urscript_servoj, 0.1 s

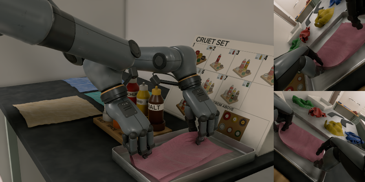R joints 74 25 -90 79 -131 72 -62, 541 38 36, -3 20 -98, 83 -54 -13, 9, tips 18 28 124, 25 64 125, 6 44 75, -13 41 66. L joints 31 21 -22 73 35 -63 -21, 666 185 28, 0 16 -99, -76 65 10, 0, tips 18 -36 124, 24 -57 125, 6 -44 73, -13 -40 66. Torso joints 709. Base. Camera 750 -622 390, -29 91 -28, 95 31 1
servoj([1.2991, 0.4428, -1.5672, 1.3839, -2.2912, 1.2508, -1.0857]) # right
rq_move(231) # right
set_thumb([0.018, 0.028, 0.124]) # right
set_index([0.025, 0.064, 0.125]) # right
set_middle([0.006, 0.044, 0.075]) # right
set_ring([-0.013, 0.041, 0.066]) # right
servoj([0.5437, 0.3644, -0.3922, 1.2825, 0.6113, -1.1075, -0.3658]) # left
rq_move(255) # left
set_thumb([0.018, -0.036, 0.124]) # left
set_index([0.024, -0.057, 0.125]) # left
set_middle([0.006, -0.044, 0.073]) # left
set_ring([-0.013, -0.040, 0.066]) # left
set_torso([0.709])
set_base([0.000, 0.000, 0.0000])

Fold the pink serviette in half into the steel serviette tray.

servoj([1.3005, 0.4418, -1.5673, 1.3906, -2.2913, 1.2561, -1.0803]) # right
rq_move(220) # right
set_thumb([0.017, 0.024, 0.124]) # right
set_index([0.025, 0.069, 0.125]) # right
set_middle([0.006, 0.043, 0.075]) # right
set_ring([-0.013, 0.040, 0.067]) # right
servoj([0.5391, 0.3681, -0.3900, 1.2911, 0.6124, -1.1124, -0.3655]) # left
rq_move(241) # left
set_thumb([0.017, -0.029, 0.123]) # left
set_index([0.024, -0.063, 0.125]) # left
set_middle([0.006, -0.044, 0.075]) # left
set_ring([-0.013, -0.041, 0.067]) # left
set_base([0.000, 0.000, -0.0001])
